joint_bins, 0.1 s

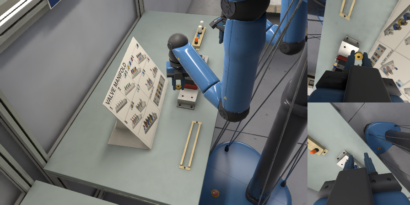R joints 14 -20 132 0 -111 92, 294 -270 140, 0 0 -100, -96 27 0, 33. L joints -22 -11 123 -1 -112 145, 337 112 136, 1 1 -100, 84 54 1, 25. Torso joints 831. Base. Camera -110 828 953, 44 -52 -73, -82 -56 -9

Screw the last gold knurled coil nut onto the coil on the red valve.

128 128 128 128 128 128 89 115 136 120 128 128 144 0 128 128 128 128
